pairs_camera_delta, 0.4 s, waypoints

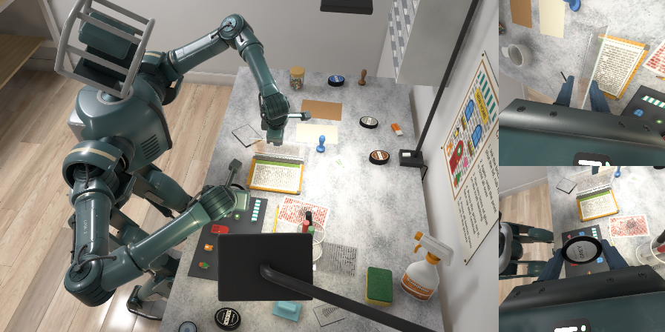R -43 75 1125, 14 -3 99, 98 12 -13, 69. L 89 -91 1352, 9 34 94, -15 93 -32, 30. Base. Camera 1086, -2 -68 -73

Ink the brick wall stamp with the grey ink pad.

R: position x=+0 y=+0 z=+0 grip=-7 | L: position x=-6 y=+36 z=-11 rotation rx=+15.2 ry=+2.0 rz=-2.0 grip=+11 | base forward=+0 left=+0 turn_left=+0.0
